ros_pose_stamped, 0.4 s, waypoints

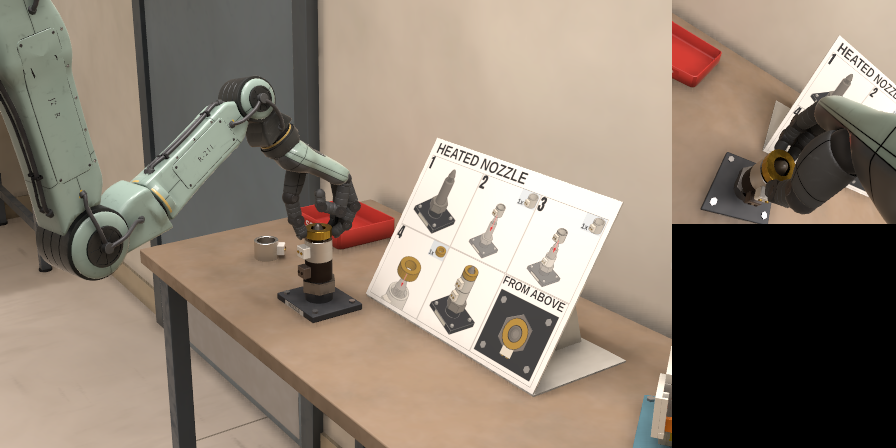R 583 -31 993, -1 0 -100, 90 -45 -1, 37, tips 20 28 148, 31 85 150, 8 84 150, -13 49 73. Camera -535 -1095 1561, 69 63 -34, 67 -74 -1
pose: {position: {x: 0.5833, y: -0.0313, z: 0.9930}, orientation: {x: -0.850, y: -0.527, z: 0.004, w: 0.004}}
gripper: {position: 0.0373}
thumb: {thumb_x: 0.0195, thumb_y: 0.0283, thumb_z: 0.1484}
index: {index_x: 0.0307, index_y: 0.0850, index_z: 0.1498}
middle: {middle_x: 0.0080, middle_y: 0.0844, middle_z: 0.1495}
ring: {ring_x: -0.0132, ring_y: 0.0486, ring_z: 0.0728}

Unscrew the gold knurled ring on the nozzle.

pose: {position: {x: 0.5833, y: -0.0300, z: 0.9941}, orientation: {x: -0.677, y: -0.736, z: 0.000, w: 0.002}}
gripper: {position: 0.0233}
thumb: {thumb_x: 0.0225, thumb_y: 0.0560, thumb_z: 0.1404}
index: {index_x: 0.0288, index_y: 0.0690, index_z: 0.1458}
middle: {middle_x: 0.0079, middle_y: 0.0698, middle_z: 0.1447}
ring: {ring_x: -0.0132, ring_y: 0.0498, ring_z: 0.0692}
